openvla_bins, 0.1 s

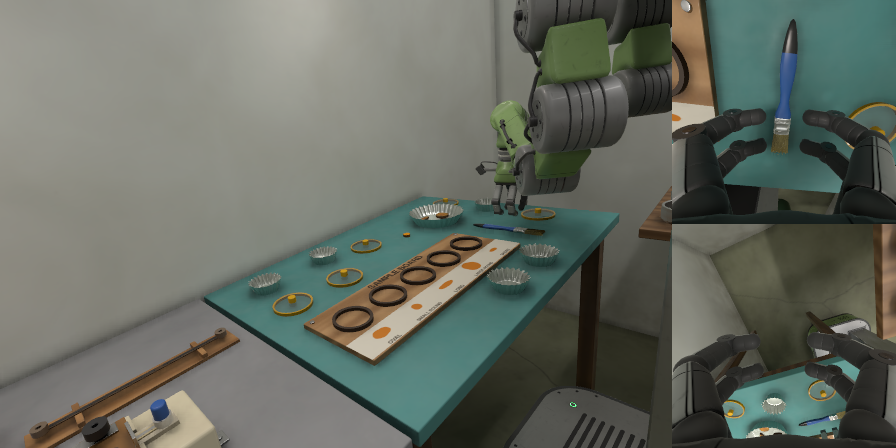R 753 -270 1291, 18 93 31, 41 21 -89, 46, tips 18 -31 131, 18 31 130, -18 31 131, -18 -31 131. L 482 -30 1051, 15 94 30, 65 -32 68, 35, tips 18 26 131, 18 -26 130, -18 -27 131, -18 26 131. Base. Camera 413, -15 -94 -30

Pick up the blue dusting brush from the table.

128 128 128 128 128 128 93 128 128 128 128 128 128 128 128 128 128 128 128 129 137 131 129 132 129 71 128 128 128 128 128 128 128 128 128 128 128 128 128 128 128
